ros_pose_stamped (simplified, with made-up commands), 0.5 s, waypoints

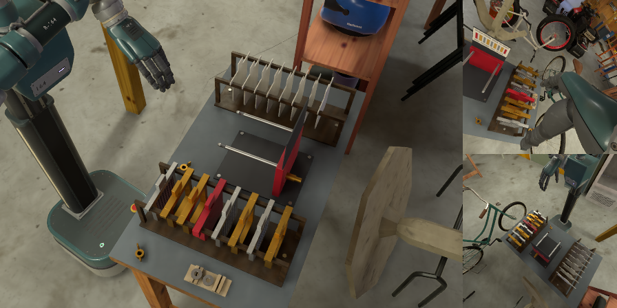R 445 80 1318, 0 0 -100, 100 0 0, 96, tips 15 -12 123, 21 106 124, 4 106 125, -13 107 122, -28 104 102. Base. Camera 1019 -427 2048, -32 47 -82, 82 57 0
pose: {position: {x: 0.4453, y: 0.0798, z: 1.3183}, orientation: {x: -0.707, y: -0.707, z: -0.001, w: 0.002}}
gripper: {position: 0.0960}
thumb: {thumb_x: 0.0149, thumb_y: -0.0120, thumb_z: 0.1231}
index: {index_x: 0.0211, index_y: 0.1056, index_z: 0.1242}
middle: {middle_x: 0.0039, middle_y: 0.1063, middle_z: 0.1253}
ring: {ring_x: -0.0126, ring_y: 0.1067, ring_z: 0.1216}
little: {little_x: -0.0282, little_y: 0.1043, little_z: 0.1022}
base: {forward: 0.0000, left: 0.0000, turn_left: 0.000}

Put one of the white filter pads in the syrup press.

pose: {position: {x: 0.4451, y: 0.0807, z: 1.3185}, orientation: {x: -0.707, y: -0.707, z: 0.000, w: 0.002}}
base: {forward: 0.0489, left: 0.1269, turn_left: 0.040}
